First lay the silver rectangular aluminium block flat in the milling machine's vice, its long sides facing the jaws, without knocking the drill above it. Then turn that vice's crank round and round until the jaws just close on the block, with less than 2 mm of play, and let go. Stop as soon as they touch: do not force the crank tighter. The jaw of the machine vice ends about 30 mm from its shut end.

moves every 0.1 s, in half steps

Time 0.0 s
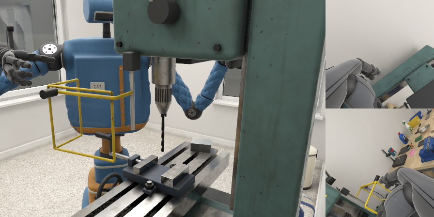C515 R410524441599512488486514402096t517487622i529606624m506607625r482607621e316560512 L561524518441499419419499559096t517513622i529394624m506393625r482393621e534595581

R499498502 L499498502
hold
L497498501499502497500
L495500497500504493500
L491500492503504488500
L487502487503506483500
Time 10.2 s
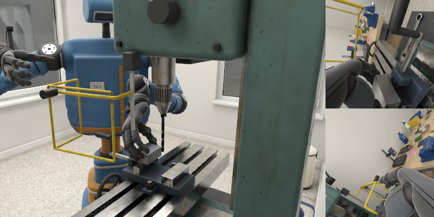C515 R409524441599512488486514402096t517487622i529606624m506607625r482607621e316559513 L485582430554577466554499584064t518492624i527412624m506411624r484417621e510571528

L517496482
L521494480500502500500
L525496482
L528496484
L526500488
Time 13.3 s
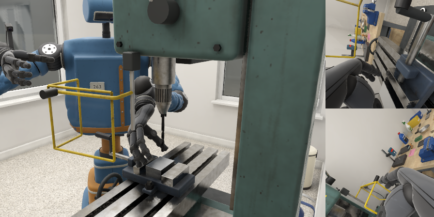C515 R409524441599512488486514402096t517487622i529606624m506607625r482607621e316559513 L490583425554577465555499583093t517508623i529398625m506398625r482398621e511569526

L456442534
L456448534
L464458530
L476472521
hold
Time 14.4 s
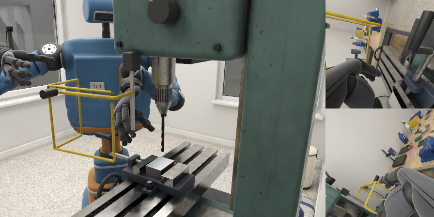C515 R409524441599512488486514402096t517487622i529606624m506607625r482607621e316559512 L479571433554577465555499584095t516510623i529399625m506400625r482398621e507567524

Lt500502500i500496499m500555462r505556474
Lt501502499m500541455r504552450
Lm500518465r502528455
hold
Lt500501500r500501492
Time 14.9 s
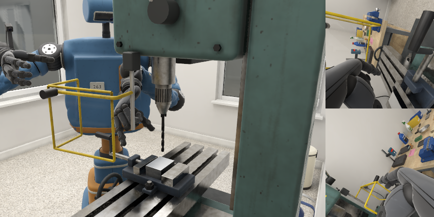C515 R409524441599512488486514402096t517487622i529606624m506607625r482607621e316559513 L479571433554577465555499584071t517512622i529395624m506456577r487460572e507567524

Lr500500495
Lm500500499
hold
L491496511499500502500t500495502i499509501
L475496527497500505500t500489502i499515501
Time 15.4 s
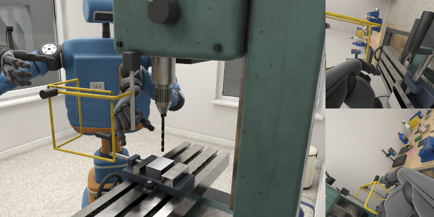C515 R409524441599512488486514402096t517487622i529606624m506607625r482607621e316559513 L478570433554577465555500584069t517512622i529397624m506456575r487460567e507567524

L459494538493500512500t500489502i499514501e503518511
L452494546488502521500t500490501i499512500e520518514
L452494548485502526500t500489500i499512500e531516518
L456496546483502529500t500491500i499511500e528520524
L457494542481502528500t500491500i499511500e525520524
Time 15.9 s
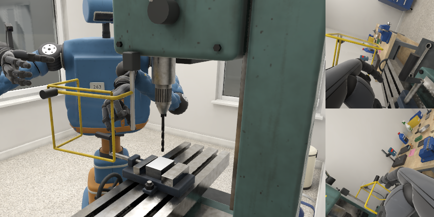C515 R409524441599512488486514402096t517487622i529606624m506607625r482607621e316559512 L465570444538581455554520582041t517495624i527419625m506456575r487460567e512573529

L457496542481502528500t500490500i499511500e515526525
L457500542484502527500t499491500i499506500
L453506540486502524500t500492500i500505500
L454512531490502517500t500492500
L460524516494502510500t500502499
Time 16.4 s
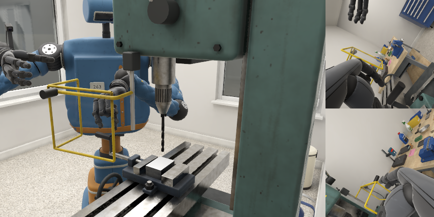C515 R409524441599512488486514402096t517487622i529606624m506607625r482607621e316559512 L452571454518580443548543576023t517483624i526430625m506456575r487460567e511582537

L473532502t500496499i499507499m500500499r500500499
L484532495i500500499m500501500
L490526494t500495500i500499500m500500501
L495524492t500499500i500499500m500500501
L497518493t500494499i499506499m500500498r500500499
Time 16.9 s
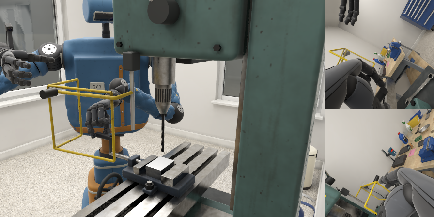C515 R409524441599512488486514402096t517487622i529606624m506607625r482607621e316559512 L447579453517580442548545575019t517479623i525431625m506456575r487460566e508586539

L498514496t501489498i499512497m500500497r500500497
L498508499t499499500i500497500m500499500r500500501
Lt500503501m500500501
L502498501i501491502m500500502r500500502
Lt500499501i500501501
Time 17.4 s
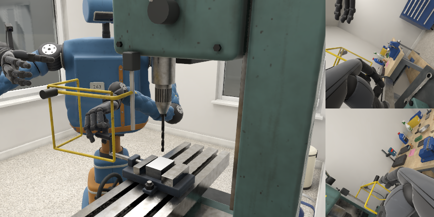C515 R409524441599512488486514402096t517487622i529606624m506607625r482607621e316559512 L446582451517580442548545575017t517477623i526431624m506456575r487460567e507586540

Lt500495500
Lt500494500i500505500
Lt500494500i500506500
hold
Lt500496500i500505500
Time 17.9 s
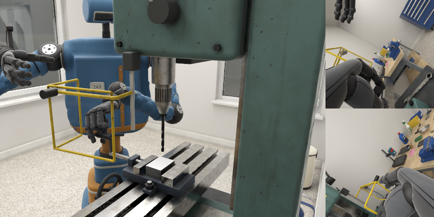C515 R409524441599512488486514402096t517487622i529606624m506607625r482607621e316559512 L446582451517580442548545575006t517470624i525438625m506456575r487460567e507586540

Lt500496500i500506500
Lt500495500i500506500
Lt500496500i500506500
Lt500495500i500506500
Lt500495500i500506500
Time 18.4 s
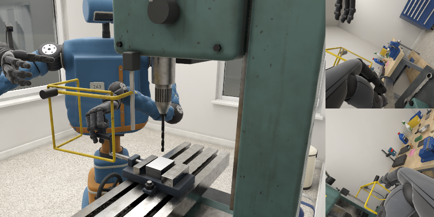C515 R409524441599512488486514402096t517487622i529606624m506607625r482607621e316559512 L446582451517580442548545575000t517464624i524445626m506456575r487460567e507586540

Lt500499500i500503499
Lt500493497i499512495m500500499r500500499
Lt502484494i499518492m500500497r500500497
Lt503477491i499521490
Li499518491m500500497r500500497
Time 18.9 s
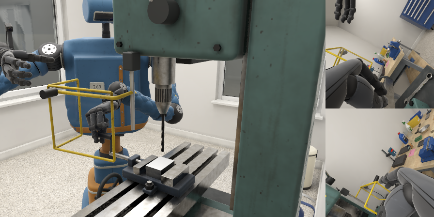C515 R409524441599512488486514402096t517487622i529606624m506607625r482607621e316559512 L446582451517580442548545576000t517466624i524449625m506456573r487460565e507586540

Li499515492m500500497r500500497
Lt502480493m500500497r500500497
hold
Lm500500497r500500497
hold
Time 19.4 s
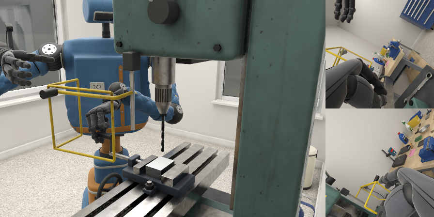C515 R409524441599512488486514402096t517487622i529606624m506607625r482607621e316559512 L446582451517580442548545576000t517463623i524452623m506456569r487460560e507587540

L501494503
L501492503m500500497r500499498
hold
hold
L493496491i499513494m500499498r500499499
L486502477
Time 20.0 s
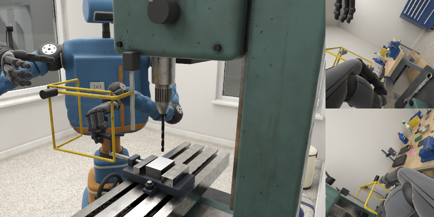C515 R409524441599512488486514402096t517487622i529606624m506607625r482607621e316559512 L445582450517580442548545576000t516463623i524452623m506456564r487459557e506586539

L478514466
L474526461
L476542462t504482493r500499500
L481556470
L491568488
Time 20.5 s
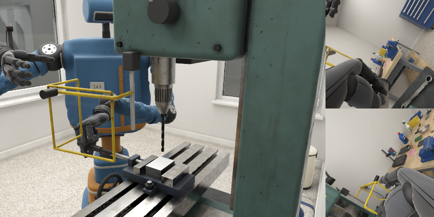C515 R409524441599512488486514402096t517487622i529606624m506607625r482607621e316559512 L439592440517580442548545575000t516460622i524452624m506455563r486457557e499586537

L506574506t504485494i499511494e503520523
L519568527t504488496i499510495e520526533
L532558545t504486495i499513494
L541538557t504485494i499516492
L545514564
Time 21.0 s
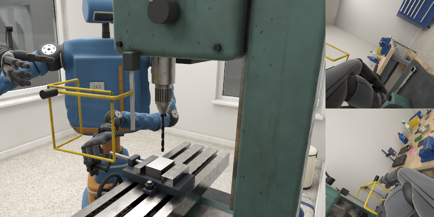C515 R409524441599512488486514402096t517487622i529606624m506607625r482607621e316559512 L442608446517580442548545576000t516458622i524450624m506455563r486457557e504593547

L544488566
L542464562
L534444548
L524432533
L512424514t505485494e517478475
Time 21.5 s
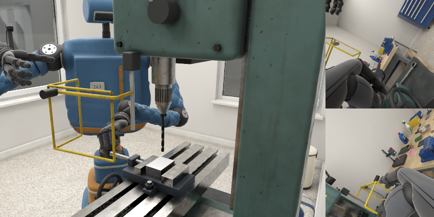C515 R409524442599512488486514402096t517487622i529606624m506607625r482607621e316559512 L452602460517580442548545575000t516458622i524451624m506455563r486457557e515595554

L501422498
L487426478
L479436462
L470454449t504488495i499513494
L463476441t504490496i499511495
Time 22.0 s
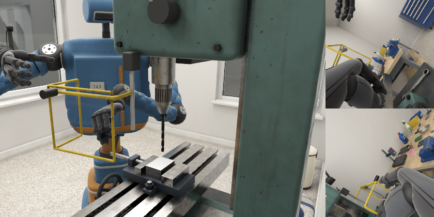C515 R409524441599512488486514402096t517487622i529606624m506607625r482607621e316559512 L448584453517580442548544576000t516459622i524451624m506455563r486457557e510587542

L463500441t504488496i499512495
L465524446
L472544458t504486495
L481560473t505484494
L495570492
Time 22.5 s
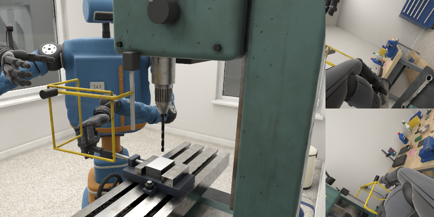C515 R409524441599512488486514402096t517487622i529606624m506607625r482607621e316559512 L440592440517580442548545575000t516460622i524452624m506455563r486457557e499585537

L508574510t504487496i499509496e506522525
L522568529t504486495i499513494e523528535
L532556547t505485494i499515492
L543534561i499517491
L546510567t505485494i499517492
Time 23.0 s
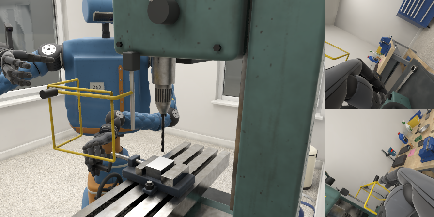C515 R409524441599512488486514402096t517487622i529606624m506607625r482607621e316560512 L445609447517580442548545576000t516458622i524450624m506455563r486457557e505593547

L545482564
L541460560
L533440546
L525428532
L512420512e516476473
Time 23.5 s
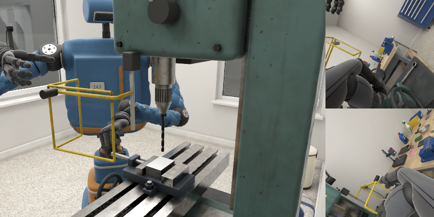C515 R409524441599512488486514402096t517487622i529606624m506607625r482607621e316560512 L453599460516580442548545575000t516458622i524451624m506455563r486457557e516594554

L500420493e501470456
L487428476e482470448
L479442462
L475460457
L477476461t505486495i499514493
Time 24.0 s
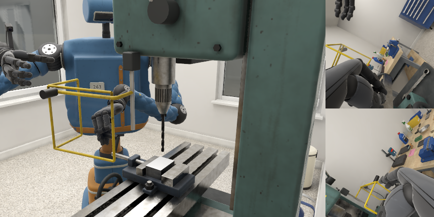C515 R409524441599512488486514402096t517487622i529606624m506607625r482607621e316559512 L450585454517580442548545576000t516459622i524451624m506455563r486457557e510587542

L487486478t506484494i499516492
Lt505489496i499510495r500500499
Lt505486495i499511495
Lt505484494i499513494
L500494500t505483493i499516492
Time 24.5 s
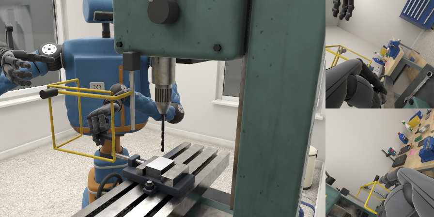C515 R409524441599512488486514402096t517487622i529606624m506607625r482607621e316559512 L447584450517580442548545575000t516460622i524451624m506455563r486457556e508586539

L495494492
L490496482
L482504471
L478516463t506483493i499515493
L476536462
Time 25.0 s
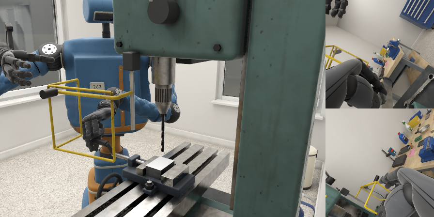C515 R409524441599512488486514402096t517487622i529606624m506607625r482607621e316559512 L443587442517580442548545575000t516460622i524452624m506455563r486457556e504585537

L479554469
L490568485
L504574505t505488496i499509496
L518570525t505488496i499511495
L530560543t505486495i499513494e531530542
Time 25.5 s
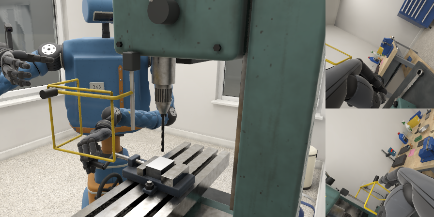C515 R409524441599512488486514402096t517487622i529606624m506607625r482607621e316559512 L442605441517580442548545576000t517458622i524450625m506454563r486457556e500589541

L540540559t505485495i498517492
L545516564t505485494i498518491
L547490565
L545468562
L537446550t506484494
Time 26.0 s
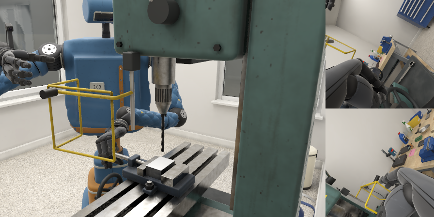C515 R409524442599512488487514402096t517487622i529606624m506607625r482607621e316559512 L451607456517580442548545575000t516458622i524451624m506455563r486457556e513595553

L528432535
L515424518
L504420500e508472463
L492424481
L483432466
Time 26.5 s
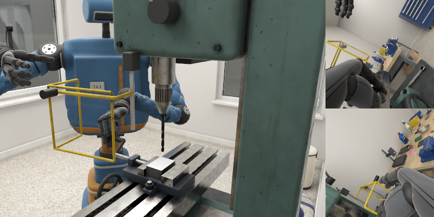C515 R409524441599512488486514402096t517487622i529606624m506607625r482607621e316559512 L453589458517580442548545575000t516459622i524451624m506455563r486457556e516590548

L475450452t506484493
L467468443
L466492440
L467514443t506486495i499514494
L471536455t506488496i499510495
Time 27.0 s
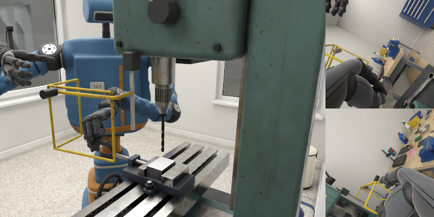C515 R409524441599512488486514402096t517487622i529606624m506607625r482607621e316559512 L444587442517580442548545576000t516460622i524452624m506455563r486457556e504584537

L480552467t506487495i499511495
L492566486t506485495i499512495
L502572504t505487496i499510496
L516570524t505488496i499513494e516528533
L530560543t505487495i499516493e531530542
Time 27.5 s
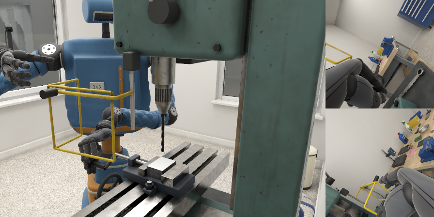C515 R409524441599512488486514402096t517487622i529606624m506607625r482607621e316559512 L443605441517580442548545575000t517458622i524450625m506454563r486457556e501588540

L541540557t505485494i498518491e543530549
L545516564t505484494i498519491
L547490565
L546468560t506484493
L539446549t506483493
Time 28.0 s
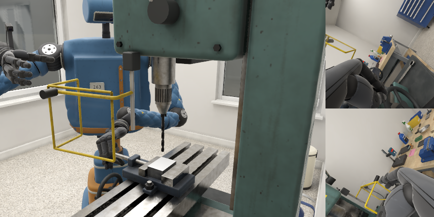C515 R409524442599512488486514402096t517487622i529606624m506607625r482607621e316560512 L453606457517580442548545575000t516459622i524451624m506455563r486457556e513595553

L530432536
L518422517
L507422500
L498430485e498472457
L491442476
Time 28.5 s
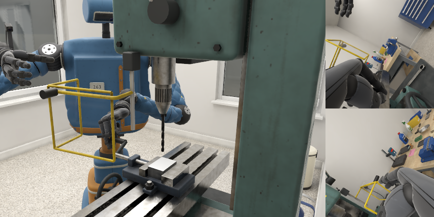C515 R409524441599512488486514402096t517487622i529606624m506607625r482607621e316560512 L454589457517580442548545575000t516459622i524451624m506455563r486457556e516590548

L489456475
L490468478
L492476481
L497482486
L500486493
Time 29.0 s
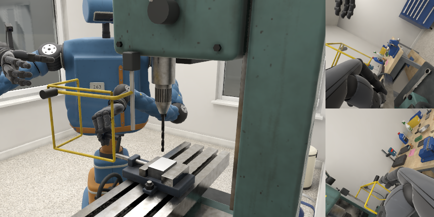C515 R409524441599512488486514402096t517487622i529606624m506607625r482607621e316560512 L450585452517580442548544576000t516459622i524451624m506455563r486457556e512587542

hold
hold
hold
L505486503t503491497i499509496
L504484505t501500500i500501500
L503482507t500501500i500499500
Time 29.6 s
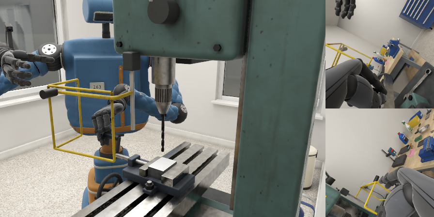C515 R409524441599512488486514402096t517487622i529606624m506607625r482607621e316560512 L450584452517580442548545576000t516461623i524449625m506455563r486457556e512586541

L502480508t500501500i500499500
L500480512t500501500i500498500
L497478517t500500499i500498499
L493472524t500507499i501487499m500501504r500501504
L487468530t500514499i502480498m500500506r500503506
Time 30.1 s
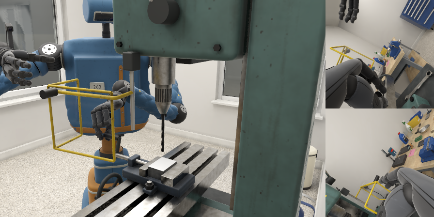C515 R409524441599512488486514402096t517487622i529606624m506607625r482607621e316559512 L449581454517580442548545576001t516468624i524446625m506455564r486457557e511586541

L481460535t501520499i503473496m500500506r500503507
L481454540501500498500t501523499i502480499m500500506r500501506
L490444543506500494500t500515500i501487501m500500505r500500505
L501434545509498489500t500505501i501495503m500501504
L510426541512496484500m500501503e489448449
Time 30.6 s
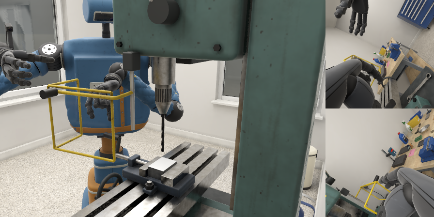C515 R409524441599512488486514402096t517487622i529606624m506607625r482607621e316560512 L446566466522581445550539578039t517492623i527417625m506456574r487460566e507583535

L514424539516498481500e506418436
L517422538515498483500t500499500m500500501e523396434
L520426537511496486500e527392444
L517440534508498491500e523412462
L512456523505500496500e517438480
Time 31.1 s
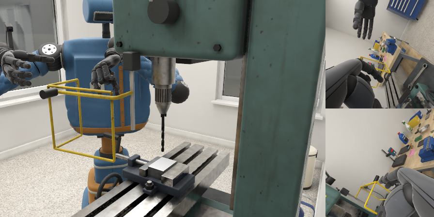C515 R409524441599512488486514402096t517487622i529606624m506607625r482607621e316560512 L451547475533582454552525582037t517490624i527417625m506456575r487460566e511558521

L506476513e510468492
L503490507
hold
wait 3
L502500504
hold
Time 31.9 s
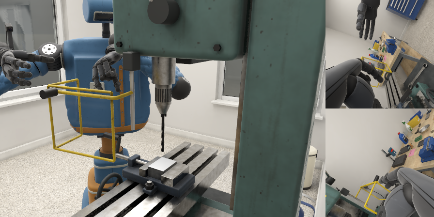C515 R409524441599512488486514402096t517487622i529606624m506607625r482607621e316559512 L451546476533583454552524582037t517490624i527417625m506456575r487460566e513554519

hold
hold
hold
hold
hold
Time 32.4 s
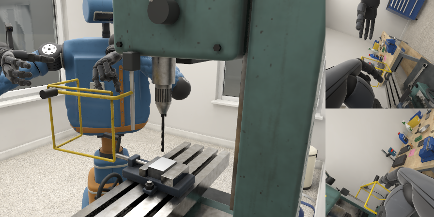C515 R409524441599512488486514402096t517487622i529606624m506607625r482607621e316559512 L451546476533583454552524582037t517490624i527417625m506456575r487460566e513554520

hold
hold
hold
hold
hold
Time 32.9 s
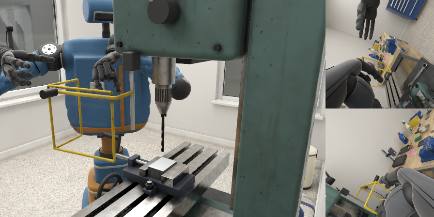C515 R409524441599512488486514402096t517487622i529606624m506607625r482607621e316559512 L451546476533583454552524582037t517490624i527417625m506456575r487460566e513554520

done
